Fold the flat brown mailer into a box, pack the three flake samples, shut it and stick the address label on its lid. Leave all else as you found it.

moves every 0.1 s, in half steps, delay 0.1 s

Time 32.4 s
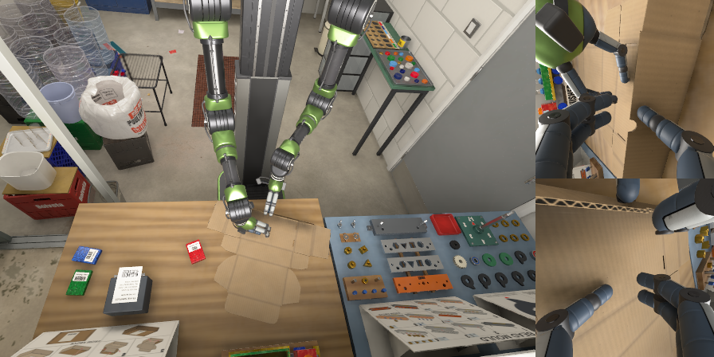C556 R528757354568573496571433476028t500477645i512523647m488523647e478676429 L533746370484567428514574566027t500521644i512477646m488477646e579681473

L494516472t500497500
L500494507t500499501
Rt500468502 L507480540497500500500t500501501
L515478566493500500500t500502501
L518486584490500503500t500504501
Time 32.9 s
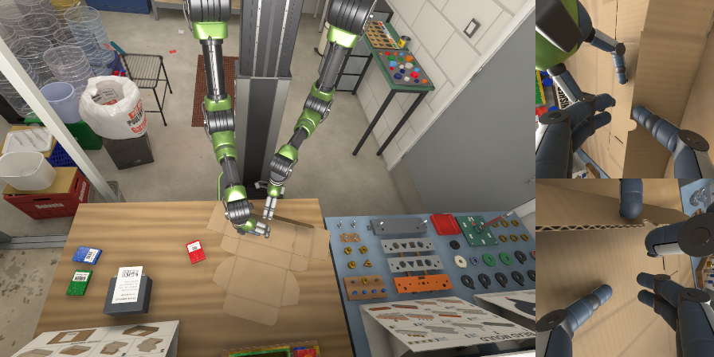C556 R528756352568573495571433477029t500477645i512523647m488523647e478676429 L533745372485570430515572568024t500518644i512477646m488477646e579681475

L520502593487500502500t500505502
Rt500469503 L520516587t500504501
L530516557507500500500t500503501
L538512521526500495500
L544504492541500492500t500501500
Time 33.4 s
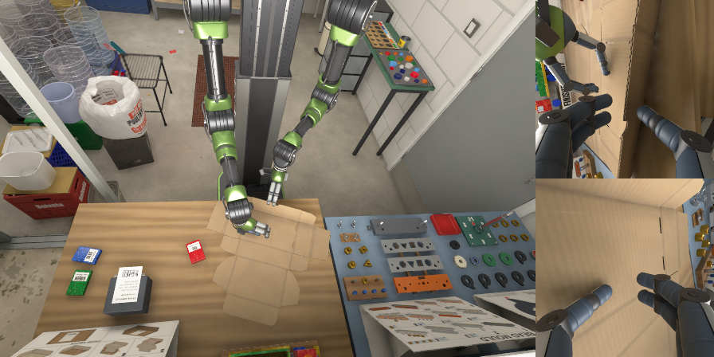C556 R528756352568574495571433477029t500476645i512523647m488523647e478676428 L539747387485570430515572568030t500524646i512477646m488477646e587680487

L546504481547500490500
Rt500470503 L546504478549500488500
L546508478549500488500
L542524479544498489500
L536538478538498491500
